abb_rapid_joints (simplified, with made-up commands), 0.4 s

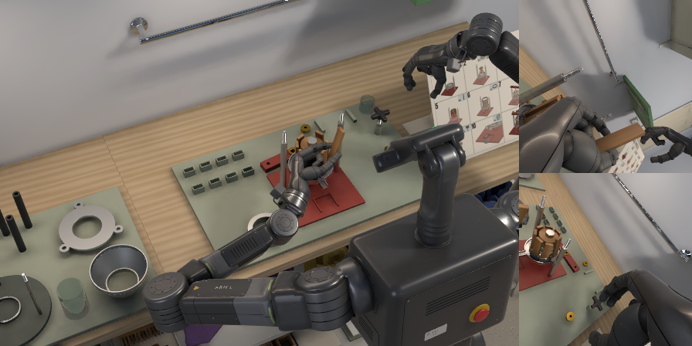R joints 108 63 -59 108 96 -90 18, 461 -259 283, 0 0 -100, 87 50 0, 43, tips 15 18 124, 23 76 125, 6 76 125, -9 40 66, -21 39 59. L joints 68 54 -81 133 132 28 30, 424 0 215, 1 -97 25, -100 -1 0, 8, tips 15 -31 124, 15 -64 125, 6 -44 67, -10 -41 60, -21 -40 55. Torso joints 190. Base. Camera -571 635 1434, 61 -28 -74, -42 -91 -1
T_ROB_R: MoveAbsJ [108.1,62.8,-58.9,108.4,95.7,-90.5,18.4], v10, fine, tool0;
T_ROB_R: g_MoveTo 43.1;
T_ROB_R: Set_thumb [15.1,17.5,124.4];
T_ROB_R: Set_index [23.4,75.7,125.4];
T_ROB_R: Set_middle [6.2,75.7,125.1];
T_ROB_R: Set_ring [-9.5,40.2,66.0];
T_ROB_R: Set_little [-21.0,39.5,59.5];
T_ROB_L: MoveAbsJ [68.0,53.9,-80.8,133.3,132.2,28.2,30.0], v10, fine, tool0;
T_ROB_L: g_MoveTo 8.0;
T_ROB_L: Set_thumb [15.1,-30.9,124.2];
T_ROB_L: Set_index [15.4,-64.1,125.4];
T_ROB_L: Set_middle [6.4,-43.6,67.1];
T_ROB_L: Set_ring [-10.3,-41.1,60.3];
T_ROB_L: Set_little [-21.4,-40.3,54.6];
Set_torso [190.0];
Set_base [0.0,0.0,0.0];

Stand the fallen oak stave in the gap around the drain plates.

T_ROB_R: MoveAbsJ [108.1,62.9,-58.8,108.4,95.7,-90.5,18.5], v10, fine, tool0;
T_ROB_R: g_MoveTo 42.9;
T_ROB_R: Set_thumb [15.0,17.8,124.4];
T_ROB_R: Set_middle [6.1,75.8,125.1];
T_ROB_R: Set_ring [-9.5,40.1,65.9];
T_ROB_R: Set_little [-21.6,39.5,59.6];
T_ROB_L: MoveAbsJ [70.0,37.7,-87.0,129.6,138.7,39.4,18.1], v300, fine, tool0;
T_ROB_L: g_MoveTo 0.0;
T_ROB_L: Set_thumb [16.0,-37.2,122.8];
T_ROB_L: Set_index [16.2,-57.9,123.8];
T_ROB_L: Set_middle [6.4,-43.6,67.0];
T_ROB_L: Set_ring [-10.5,-41.3,60.2];
T_ROB_L: Set_little [-20.8,-40.0,54.8];
Set_base [-0.1,-0.1,0.0];
